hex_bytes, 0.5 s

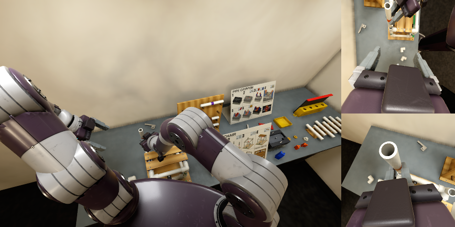R -144 690 371, -50 70 50, 70 -1 71, 20. L -295 549 303, 51 86 7, 13 0 -99, 94. Base. Camera 990, 0 78 63, 100 0 0

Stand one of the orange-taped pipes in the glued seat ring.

7C17FB83F80E7FB806FFF804800802800800800000800800800
